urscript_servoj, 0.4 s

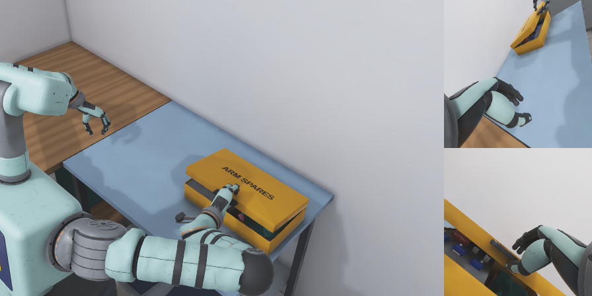R joints 70 74 -96 127 -12 -80 151, 529 -208 928, 73 19 -66, 67 1 74, 23, tips 13 21 104, 18 57 105, 4 57 105. L joints 63 96 -70 114 116 -39 -3, 461 316 913, -5 -6 -100, -77 64 0, 26, tips 13 -20 105, 18 -59 105, 4 -59 105. Torso joints 225. Base. Camera -219 -754 1910, 60 47 -65, 65 -75 6
servoj([1.2238, 1.2878, -1.6780, 2.2099, -0.2053, -1.3919, 2.6277]) # right
rq_move(181) # right
set_thumb([0.013, 0.021, 0.104]) # right
set_index([0.018, 0.057, 0.105]) # right
set_middle([0.004, 0.057, 0.105]) # right
servoj([1.1009, 1.6684, -1.2304, 1.9818, 2.0159, -0.6723, -0.0602]) # left
rq_move(171) # left
set_thumb([0.013, -0.020, 0.105]) # left
set_index([0.018, -0.059, 0.105]) # left
set_middle([0.004, -0.059, 0.105]) # left
set_torso([0.225])
set_base([0.000, 0.000, 0.0000])

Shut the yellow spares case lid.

servoj([1.1763, 1.2462, -1.7027, 2.1709, -0.2819, -1.4576, 2.6877]) # right
rq_move(183) # right
set_thumb([0.013, 0.022, 0.104]) # right
set_thumb([0.013, -0.020, 0.104]) # left
